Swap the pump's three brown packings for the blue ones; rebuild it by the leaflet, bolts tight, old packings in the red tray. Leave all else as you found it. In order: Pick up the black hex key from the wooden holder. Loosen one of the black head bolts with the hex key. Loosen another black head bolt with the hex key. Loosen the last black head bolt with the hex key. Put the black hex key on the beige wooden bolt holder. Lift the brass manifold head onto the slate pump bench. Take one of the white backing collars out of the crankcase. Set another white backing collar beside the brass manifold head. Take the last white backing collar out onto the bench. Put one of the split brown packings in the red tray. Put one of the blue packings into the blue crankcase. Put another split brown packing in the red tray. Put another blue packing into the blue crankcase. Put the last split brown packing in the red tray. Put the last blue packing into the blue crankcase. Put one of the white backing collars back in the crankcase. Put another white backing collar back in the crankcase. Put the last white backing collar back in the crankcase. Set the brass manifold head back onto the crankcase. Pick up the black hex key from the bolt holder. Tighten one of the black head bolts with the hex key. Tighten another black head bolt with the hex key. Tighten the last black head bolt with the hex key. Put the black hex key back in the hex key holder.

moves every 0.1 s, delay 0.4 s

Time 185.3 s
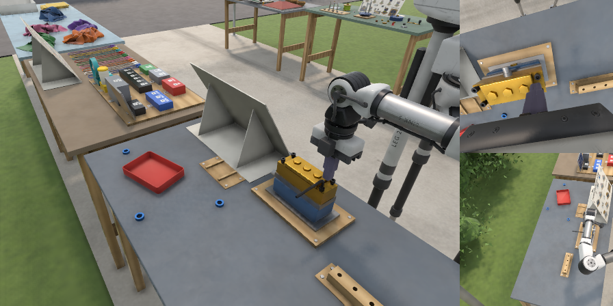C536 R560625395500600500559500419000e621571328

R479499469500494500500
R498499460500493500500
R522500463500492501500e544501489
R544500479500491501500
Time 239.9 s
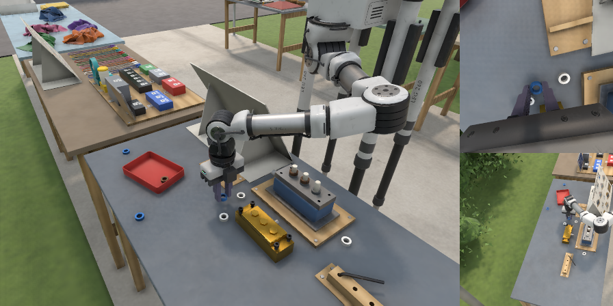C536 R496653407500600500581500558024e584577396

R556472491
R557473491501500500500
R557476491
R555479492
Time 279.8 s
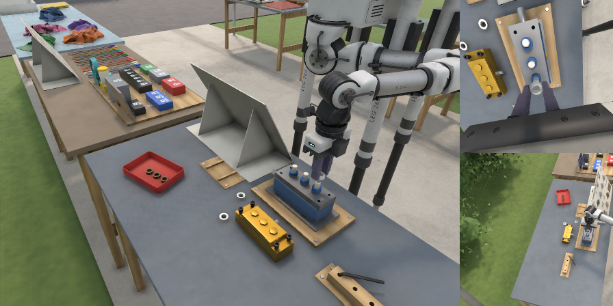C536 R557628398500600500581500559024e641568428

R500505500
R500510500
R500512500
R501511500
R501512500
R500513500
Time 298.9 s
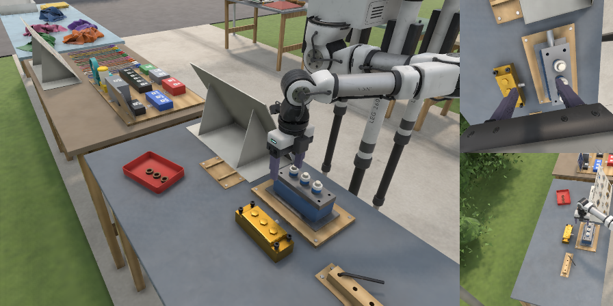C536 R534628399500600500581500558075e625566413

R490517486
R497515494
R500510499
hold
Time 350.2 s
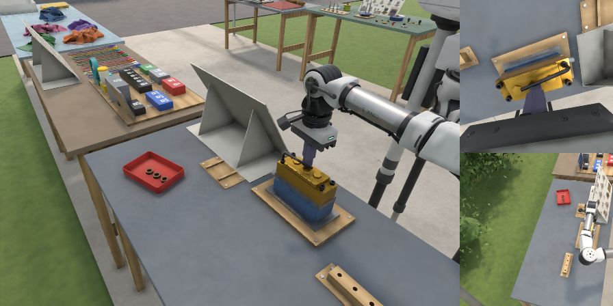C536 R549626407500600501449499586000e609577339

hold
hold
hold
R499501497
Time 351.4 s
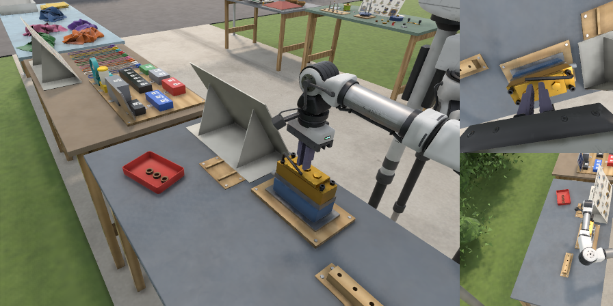C536 R546621403499600500452499588018e609575339

R490500514503548507500
R490500514503548506500
R490500514502547507500
R491499514502545507500e488519505
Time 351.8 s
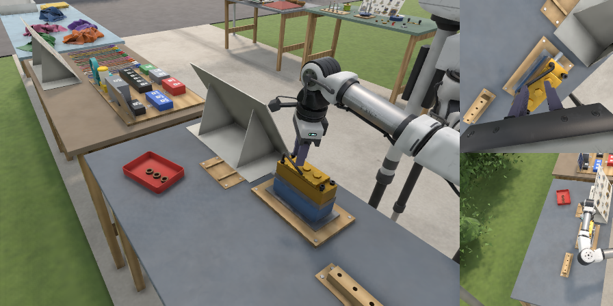C536 R543620407492600505510495599032e607581339

R493500512502541506500e489519505
R494500509502532504500
R496500506501522503500
R498500504501512502500
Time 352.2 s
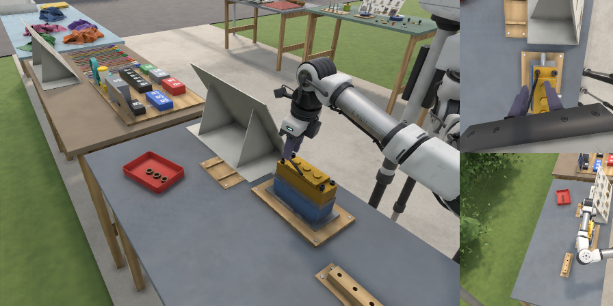C536 R538620413490598515569497572032e603588340

hold
R500500500
hold
hold
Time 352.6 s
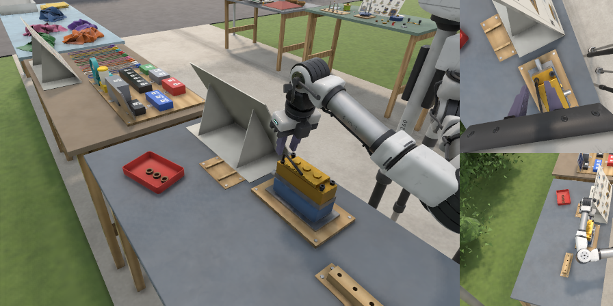C536 R536620417491597521592500538032e599594342

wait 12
R500504500499500500500
R499509500498500500500
R499511500498499500500
R499510500498499500468
R500506500
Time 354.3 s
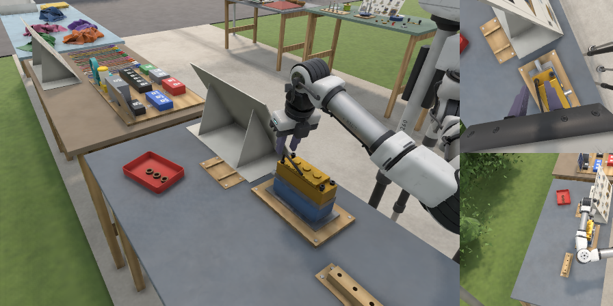C536 R536620417491597521593500537032e599594342

hold
hold
hold
hold
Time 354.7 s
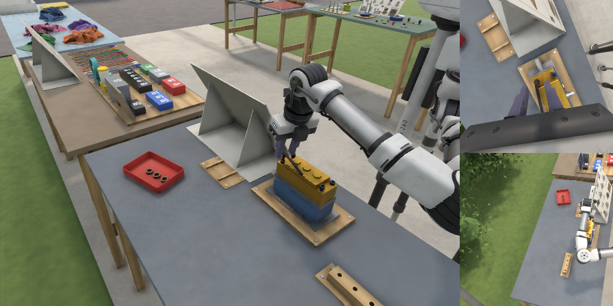C536 R536624417491598519593501538032e598595342

hold
R500499500498500499500
R500499501496500498500
R500498501494500497500
R500497501495500497500e494479505
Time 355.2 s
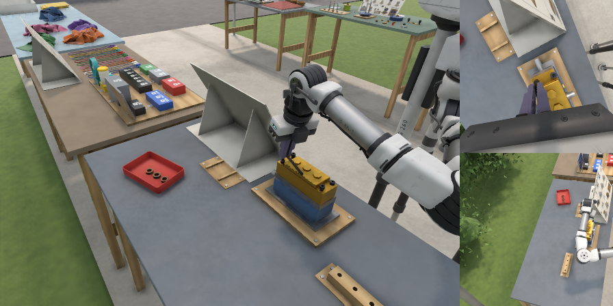C536 R536625417491598518593501538005e598595342

R500493500497500498500e499473503
R500488500499499499500
R502485502500491500500
R503486504500482500500
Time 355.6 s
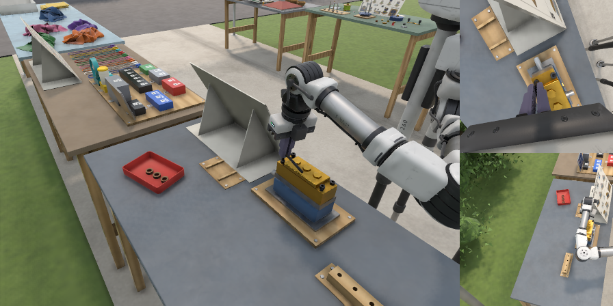C536 R536624417494599513593501538005e596592344

R506491505500470500500
R508495506500460500500
R509497507500455500500
R510497507500454500500
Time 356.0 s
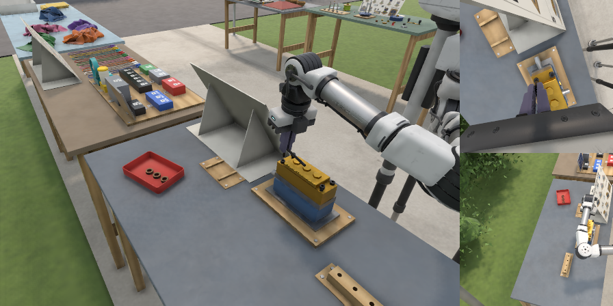C536 R536619418495599511589500545005e596584345

R510497507500454500500
R510498507500455500500e499485505
R510498507500457500500e496489506
R509498506500460500500e497487507
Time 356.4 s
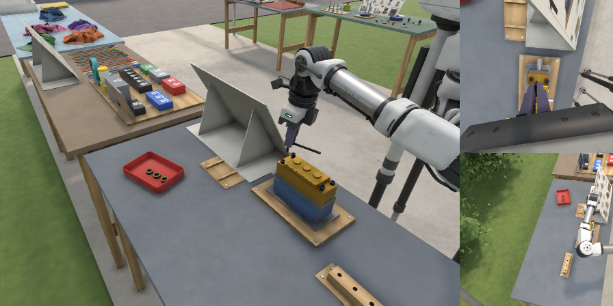C536 R539617420490599506553500585005e598576345

R507498505500469500500
R505498503500479500500
R502499501500489500500
hold
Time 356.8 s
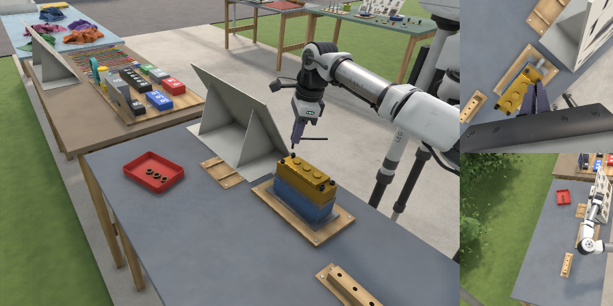C536 R544616423488599499494500600005e598569347

hold
hold
hold
R499503500502498494500
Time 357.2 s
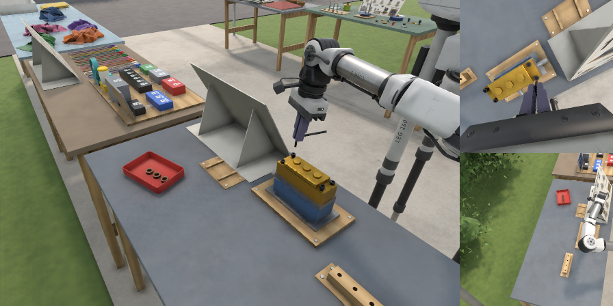C536 R545616424488599496468500595005e598564349

R497507499505496487500
R495510498508495479500
R494512498510494476500
R495510498509494478500
R496507499507496484500
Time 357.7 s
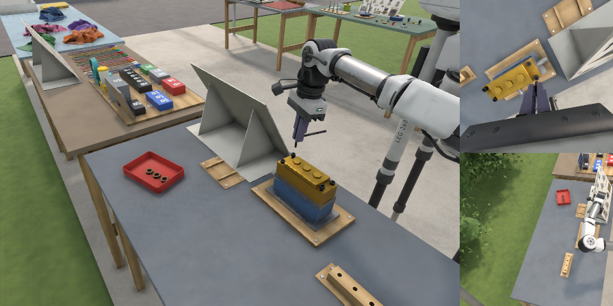C536 R545617424494600498466500594005e597565349

R498505499503498492500
R499505500
R499505500
R499503500499500503500
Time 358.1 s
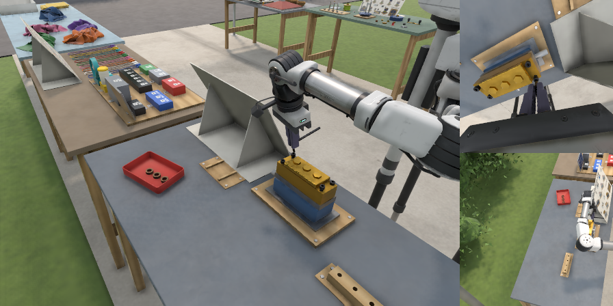C536 R543621423523597511459499591005e591572351

R501502501495500512500
R503502502491500522500e516484493
R505502502488500527500
R505503502489500526500
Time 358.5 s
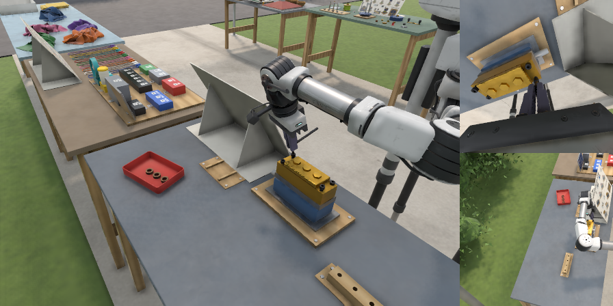C536 R542622423527595513458500591005e589575352

R504503501492500516500
R502504501497500506500
hold
hold
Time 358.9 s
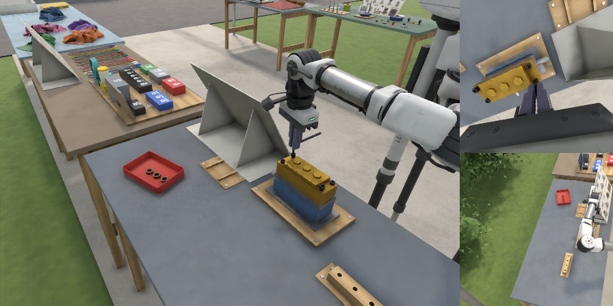C536 R544622424498600500458499591005e594569350

hold
R501499500500498500500
R501494500500495500500
R501491501500487499500e497497503
R500490502500478499500e491504504
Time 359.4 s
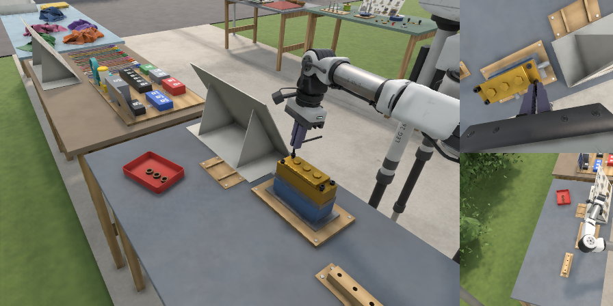C536 R544622424488599495458499591005e597565349

R500491502500472500500e491501506
R500491502500471500500e495492507
R500492501500477500500e498488507
R501495501500485500500
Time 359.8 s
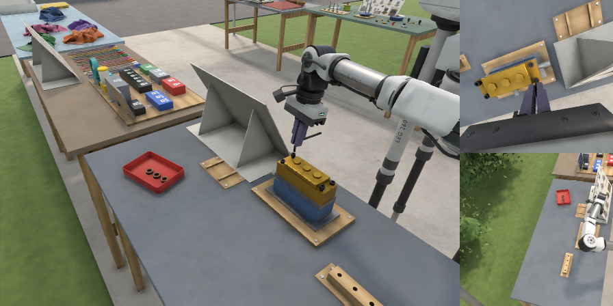C536 R545620424489599494447499585005e597563350

R500498500500492500500
hold
hold
hold
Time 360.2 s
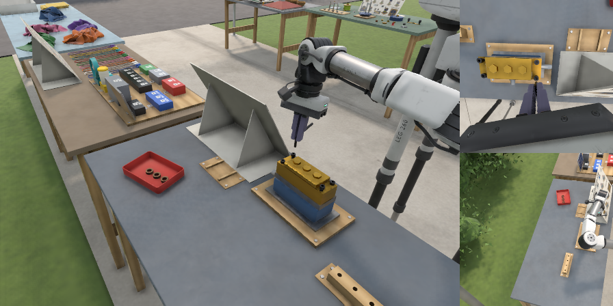C536 R545616425492599491421499561005e595562352

hold
R499503499505500497500
R498506498510500493500
R497510496517500489500
R496512495521500486500
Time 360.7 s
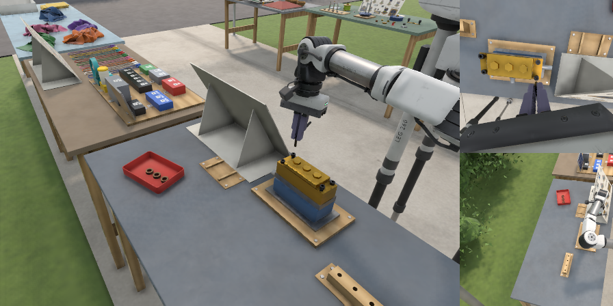C536 R545616425493599490418499558005e595561353

R496511495519500487500
R498508497514500491500
R499506499507500496500
R500505499
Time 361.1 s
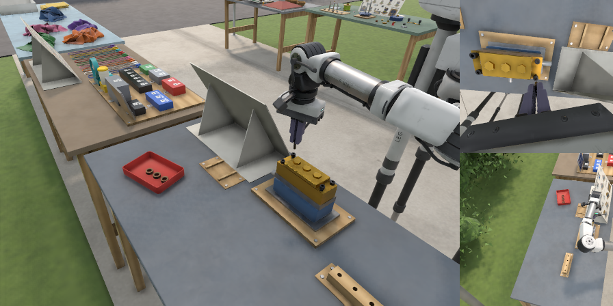C536 R544619424503600507418499557005e596567349

R499504499499500500500
R499503499497500502500
R500502501489500508500
R502502503481500514500e497471510
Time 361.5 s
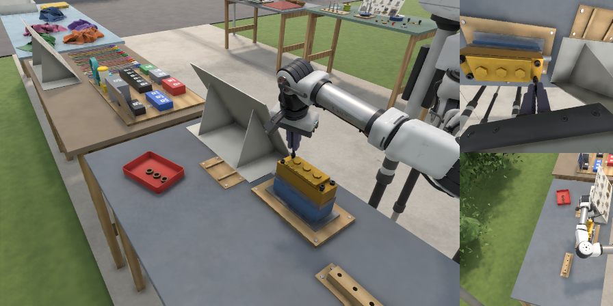C536 R543622423514596524418498557005e597579345

R503502505476500517500
R503503505477500516500
R502504504485500510500
R501504502494500504500
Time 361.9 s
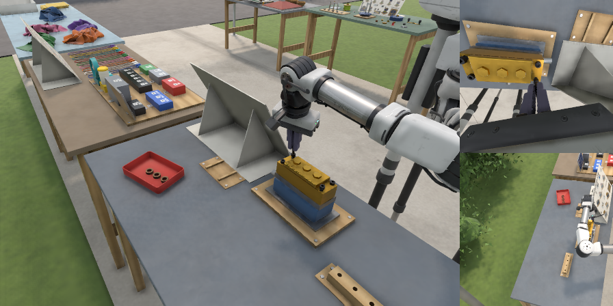C536 R543622423508599515418498557005e597576346

hold
hold
hold
R501499501500501500500
